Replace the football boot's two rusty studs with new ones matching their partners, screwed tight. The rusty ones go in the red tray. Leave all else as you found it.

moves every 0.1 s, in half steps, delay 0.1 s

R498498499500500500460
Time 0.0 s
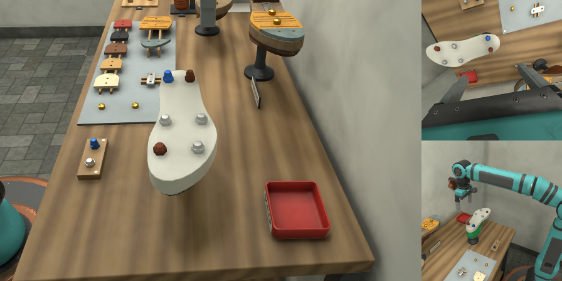C541 R499553384500600500492500600110

R496504500500514500460
R491512501500538500460
R488522502500564500460
R485530500500584500470
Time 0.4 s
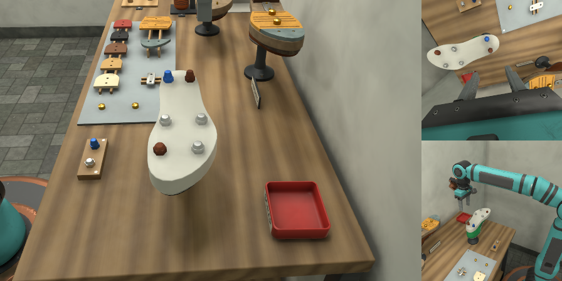C541 R499554384500600500503500600047

R485536500500596500500
R483538499500604500500
R483538499500606500500
R483538499498606499500
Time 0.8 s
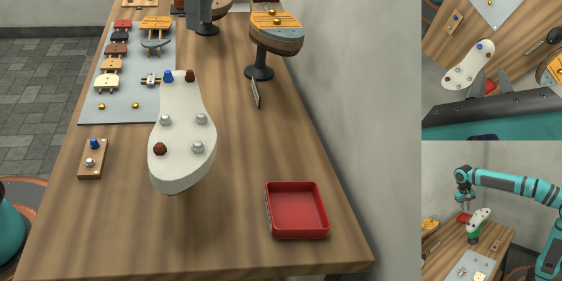C541 R497559384500600500545500589028

R485538500498606499500
R485538500500606500500
R487538501500606500500
R487540499500606500500
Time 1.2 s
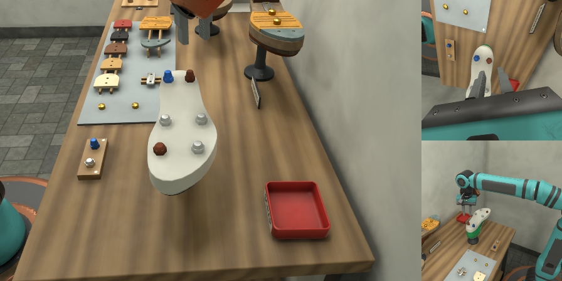C541 R494567384500600500590500543028

R489540500500606500500
R489540500500604500500
R491536501500596500500
R494530499500582500500
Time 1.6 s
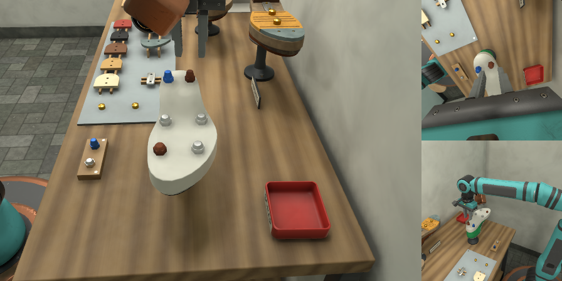C541 R493573384500600500599500487028

R496520500500558500500
hold
R498504499500514500500
hold
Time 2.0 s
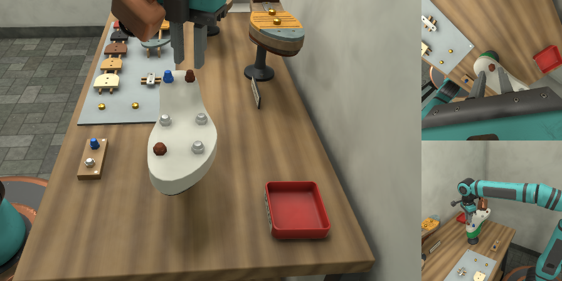C541 R492577384500600500590500457028

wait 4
R497496501
hold
R496496500
hold
hold
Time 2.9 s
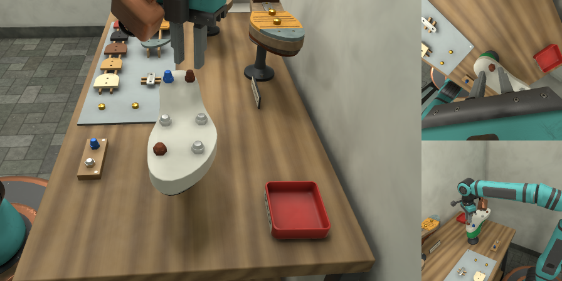C541 R492577384500600500590500457028

R498496499
hold
R498498499
R500508500
R500518500
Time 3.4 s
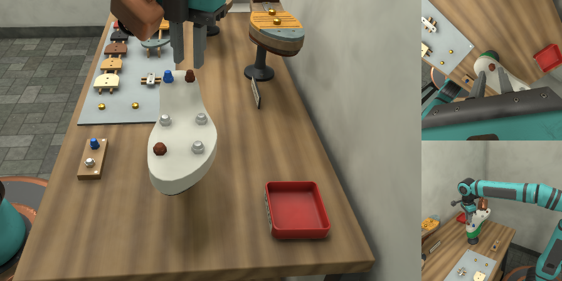C541 R492577384500600500590500457028

R500526500
R497530501
R497528501
R497522501
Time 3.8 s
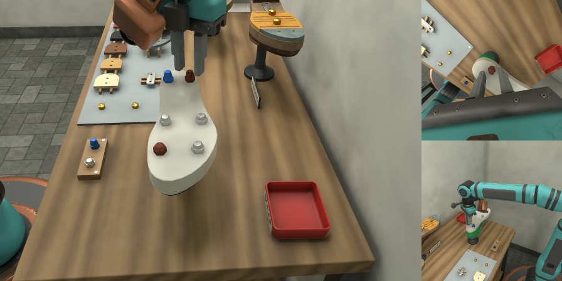C541 R492581384500600500590500457028

R500516500
R498510499
hold
hold
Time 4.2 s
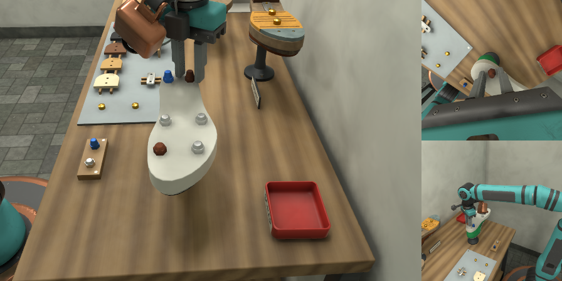C541 R492584384500600500590500457028

hold
R498498499501500498473
hold
hold
hold
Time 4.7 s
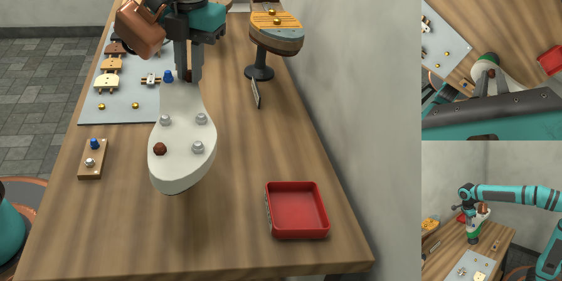C541 R492584384500600500590500457015

hold
R497498501500472500500
R497498501500426500500
R497498501500384500500
R497498501500358500500
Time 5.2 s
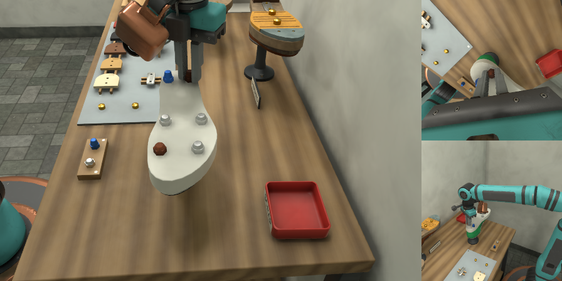C541 R492584384500600500594500467015

R497498501498348499500
R497498501498346499500
R497498501500346500500
R497498501500346500500
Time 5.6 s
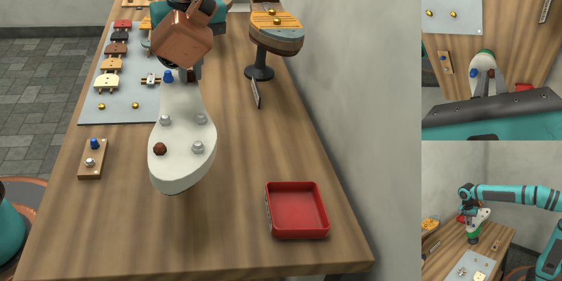C541 R493584384500600500590500543015

R497498501500344500500
R497498501500344500500
R496498500500344500500
R496498500500346500500
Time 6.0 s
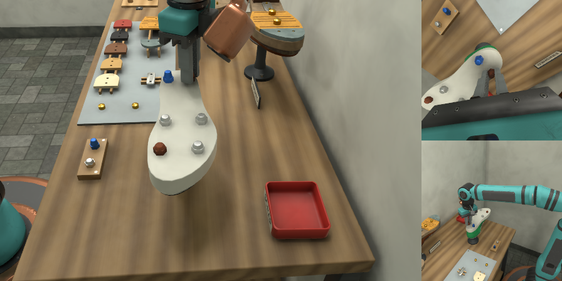C541 R493584384500600500529500596015

R496498500500346500500
R496498500500344500500
R496498498500344500500
R496498498500344500500
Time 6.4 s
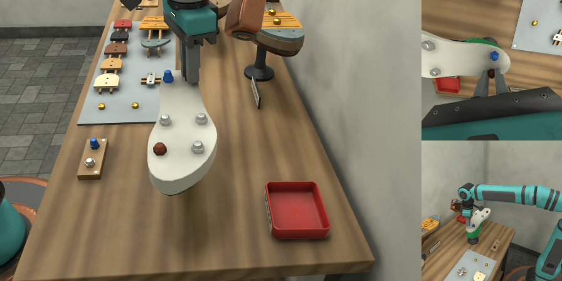C541 R493584384500600500448500586015

R496498498500346500500
R496498498500346500500
R496498498500344500500
R498498499499344502500
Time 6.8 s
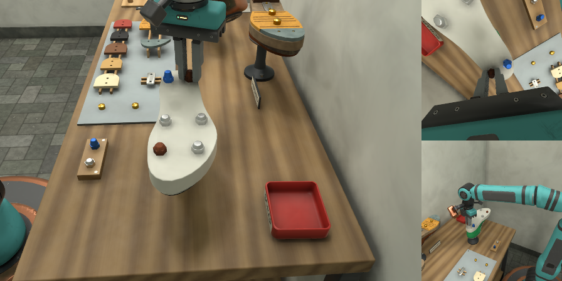C541 R493584384501600500402500519015

R498498499497344501500
R498498499498346499500
R498498499500364500500
R498498499500394500500
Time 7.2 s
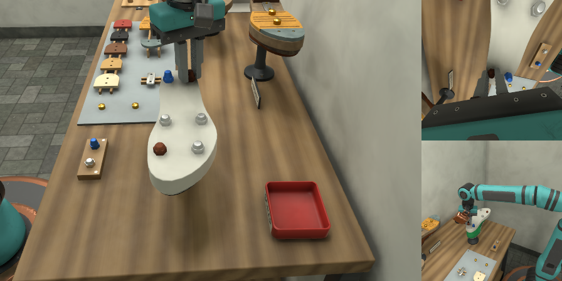C541 R492584384500600500421500439015

R498498499500430500500
hold
hold
hold
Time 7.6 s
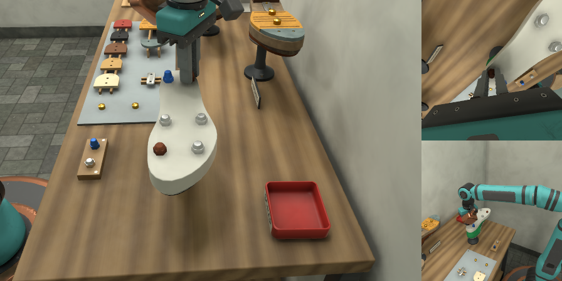C541 R492584384500600501458501409015

R498498499498498499500
hold
hold
R498498499500500500500
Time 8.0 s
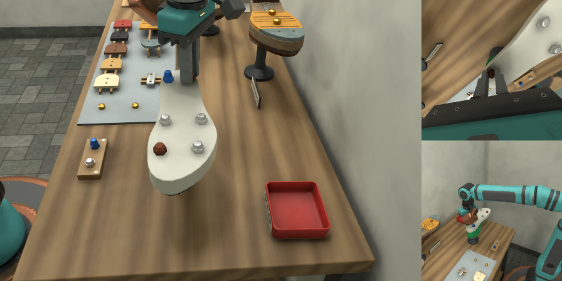C541 R492584384500600500460500408015

R498498499500500500510
R498498499500500500509
hold
hold
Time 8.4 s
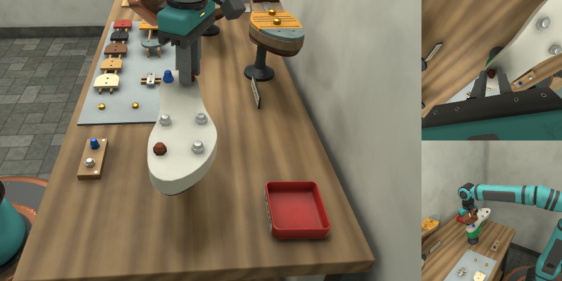C541 R492584384500600500460500408024

R498498499500512500500
R498498499500552500500
R498498499500596500500
R497498501501630498500
R497498501501646498500
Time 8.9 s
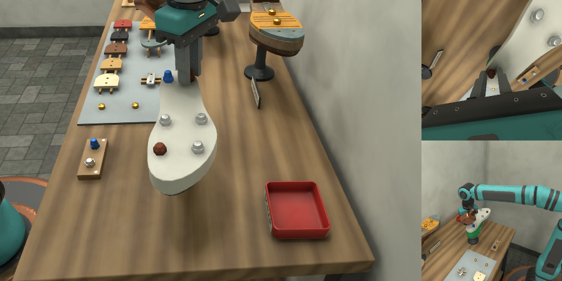C541 R492584384500600500442500419024

R497498501501652498500
R498498499500654500500
R498498499500654500500
R498498499500654500500
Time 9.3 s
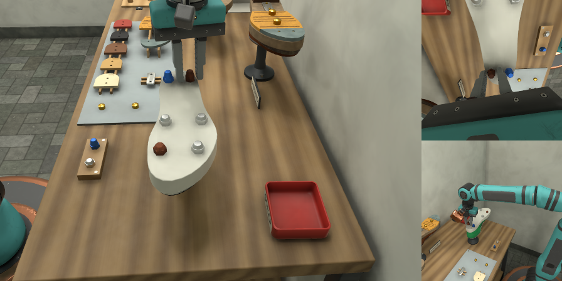C541 R492584384500600500401500485024

R498498499501654498500
R498498499501654498500
R498498499501654498500
R497498501500654500500
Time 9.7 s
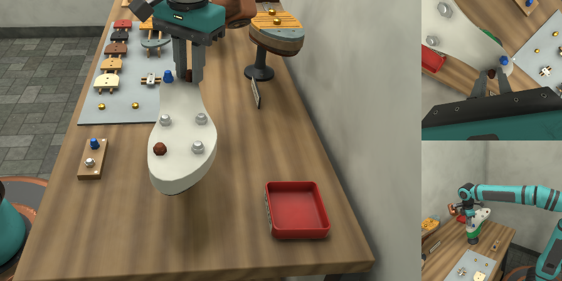C541 R492584384500600500423500564024

R497498501500652500500
R499498502500652500500
R500498500500654500500
R498498499500654500500
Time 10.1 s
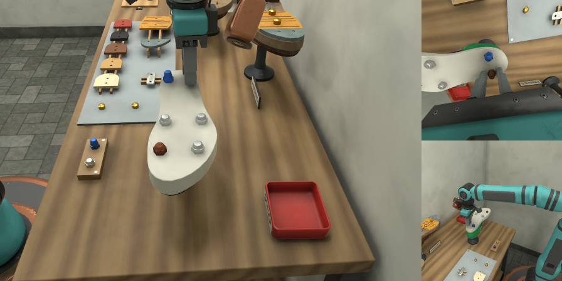C541 R492584384500600500495500600024

R498498499500654500500
R498498499500654500500
R497496501500654500500
R497498501500654500500
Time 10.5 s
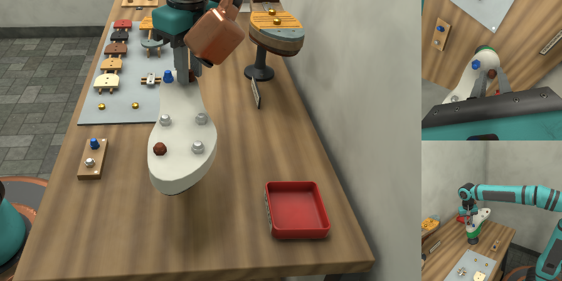C541 R492584384500600501571500570024

R497498501500654500500
R498498499500654500500
R498498499500654500500
R498498499500648500500
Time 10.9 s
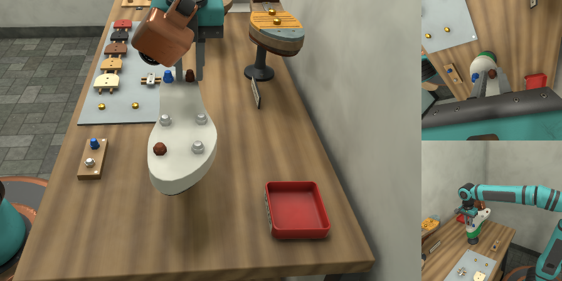C541 R492584384500600500600500494024

R498498499500628500500
R500498500500602500500
R500498500500564500500
hold
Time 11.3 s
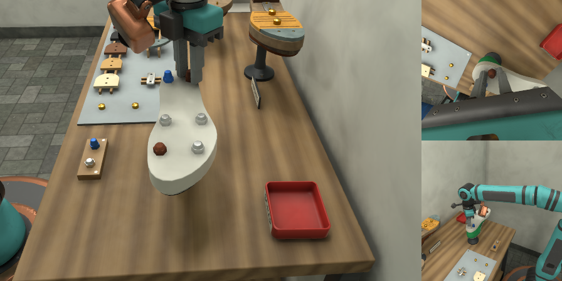C541 R492584384500600500570500429024

hold
R498498499502504501476
hold
hold
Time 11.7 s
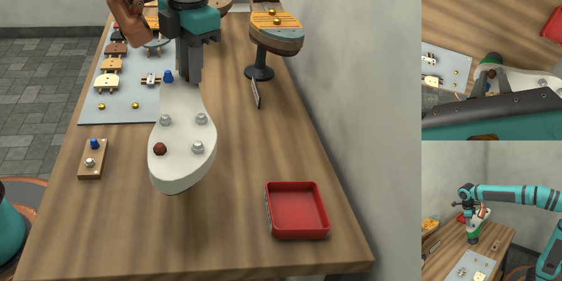C541 R493584384500600500559500419016

hold
hold
hold
R497498501500454500500
R497498501500406500500
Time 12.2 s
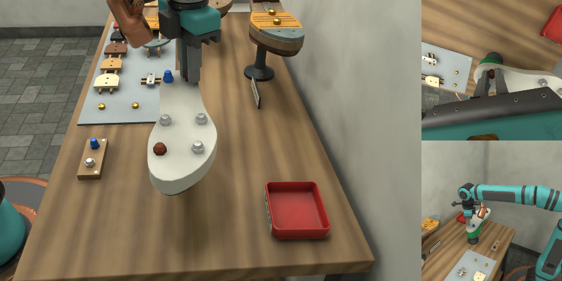C541 R493584384500600500559500419015

R497498501500368500500
R498498499500352500500
R498498499500348500500
R498498499500346500500
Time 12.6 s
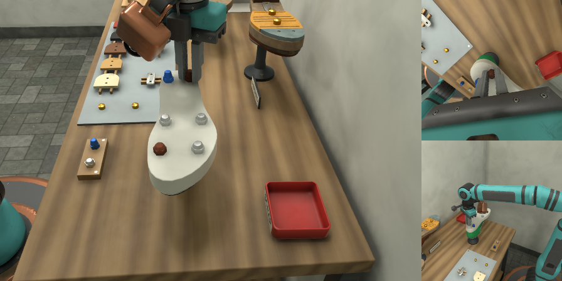C541 R493584384500600500597500474015

R498498499498346499500
R498498499498346499500
R498498499498346499500
R498498499500346500500
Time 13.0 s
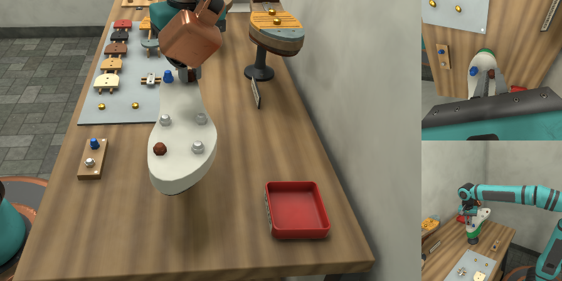C541 R492584384500600500584500554015

R498498499500346500500
R498498499500348500500
R498498499500348500500
R498498499500346500500
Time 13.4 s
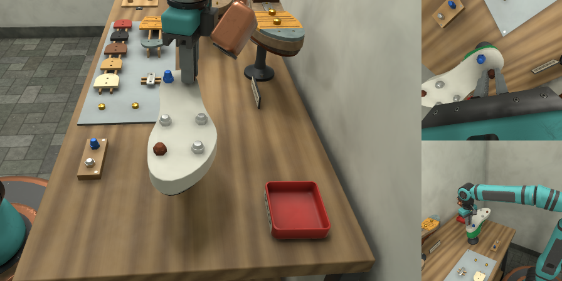C541 R492584384500600500516500599015

R498498499500346500500
R497498501500346500500
R497498501500346500500
R497498501500346500500
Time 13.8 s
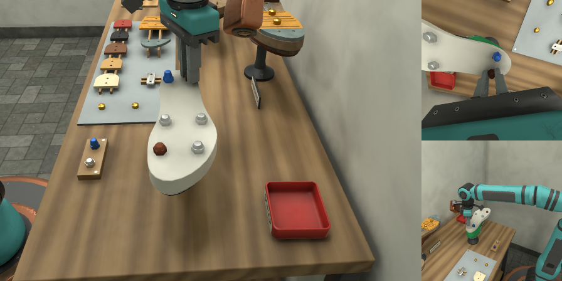C541 R492584384500600500438500578015

R497498501500346500500
R497498501500346500500
R497498501500346500500
R497498501500346500500
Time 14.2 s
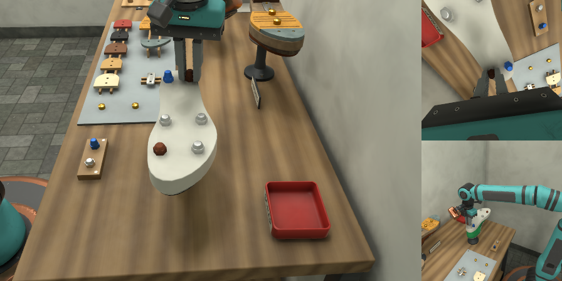C541 R493584384500600500400501506015

R497498501499346502500
R497498501499350502500
R497498501499368502500
R497498501500394500510
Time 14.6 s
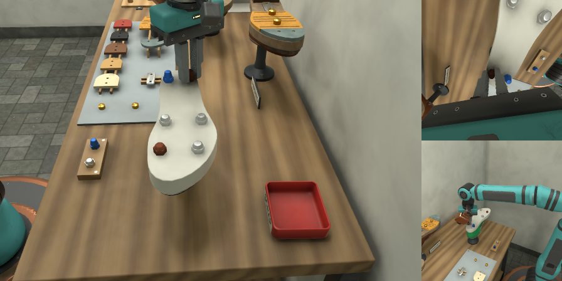C541 R493584384500600500428500431015

R497498501500432500509
hold
R498498499
hold
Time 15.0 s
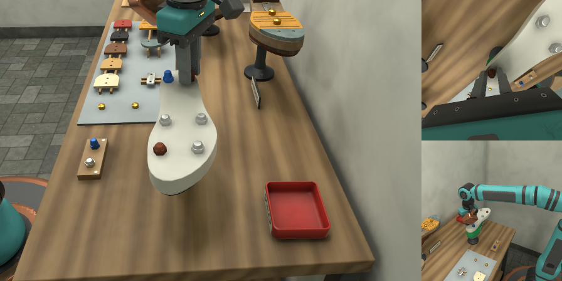C541 R492584384501600500458501409024

hold
hold
R498498499500546500500
R498498499500592500500
R498498499500632500500
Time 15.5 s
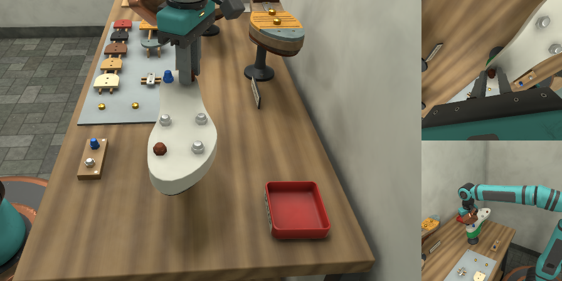C541 R492584384500600500456500410024

R498496499500648500500
R498496499500652500500
R498498499501654498500
R498498499501654498500
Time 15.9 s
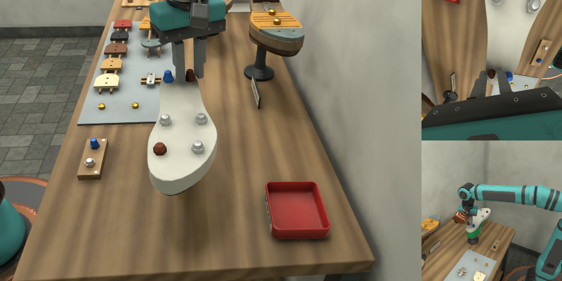C541 R492584384500600500407500463024

R497498501501654498500
R497498501501654498500
R497498501501654498500
R498498499500654500500
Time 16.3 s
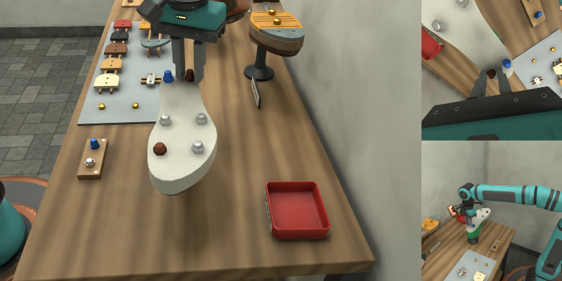C541 R492584384500600500410500545024

R498498499500652500500
R498498499500652500500
R498498499501654498500
R498498499501654498500
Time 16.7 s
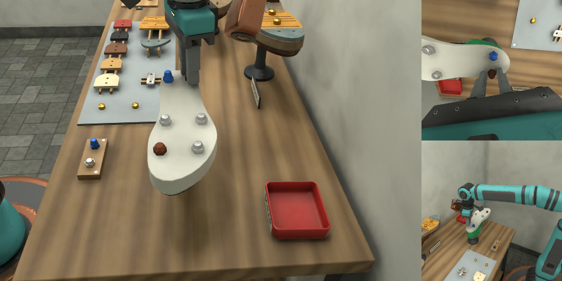C541 R492584384500600500463500593024

R498498499500654500500
R499498502500654500500
R499498502500654500500
R497498501500654500500
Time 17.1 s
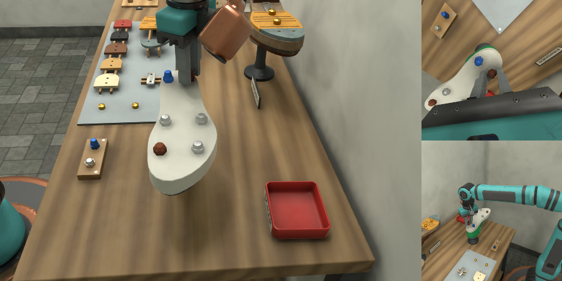C541 R492584384500600500553500585024

R498498499500654500500
R498498499500654500500
R498498499500654500500
R498498499500652500500
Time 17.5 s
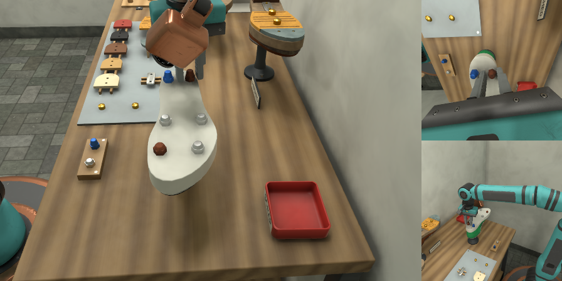C541 R492584384500600500599500517024

R498496499500650500500
R498498499500632500500
R498498499500606500500
R498498499500568500500
